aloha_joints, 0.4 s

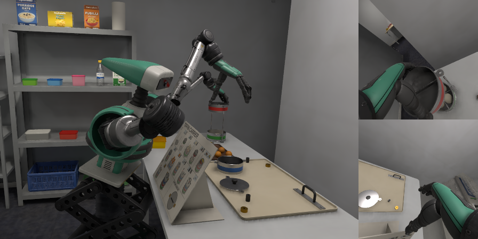R joints 130 37 -57 97 81 -115 55, 494 -136 1169, 0 0 -100, 100 0 0, 96, tips 15 -12 123, 21 106 124, 4 106 125, -13 107 122, -28 104 102. L joints 68 85 -4 50 61 -85 -11, 404 790 995, 1 0 -100, -82 -57 -1, 96, tips 16 24 117, 21 -115 119, 4 -115 121, -13 -112 119, -28 -105 102. Torso joints 124. Base. Camera 516 -1195 1312, -18 96 -21, 98 20 3
[1.188, 1.482, -0.068, 0.878, 1.065, -1.488, -0.194, 1.00, 0.016, 0.024, 0.117, 0.021, -0.115, 0.119, 0.004, -0.115, 0.121, -0.013, -0.112, 0.119, -0.028, -0.105, 0.102, 2.272, 0.651, -0.998, 1.695, 1.415, -2.010, 0.955, 1.00, 0.015, -0.012, 0.123, 0.021, 0.106, 0.124, 0.004, 0.106, 0.125, -0.013, 0.107, 0.122, -0.028, 0.104, 0.102, 0.124, 0.000, 0.000, 0.000]

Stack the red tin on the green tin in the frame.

[0.795, 1.396, 0.409, 0.944, 0.963, -1.505, -0.212, 1.00, 0.012, 0.009, 0.121, 0.019, -0.093, 0.126, 0.005, -0.102, 0.124, -0.011, -0.101, 0.122, -0.028, -0.106, 0.101, 2.258, 0.649, -0.987, 1.699, 1.407, -2.014, 0.954, 1.00, 0.015, -0.012, 0.123, 0.021, 0.106, 0.124, 0.004, 0.106, 0.125, -0.013, 0.107, 0.122, -0.028, 0.104, 0.102, 0.125, 0.000, 0.000, 0.000]
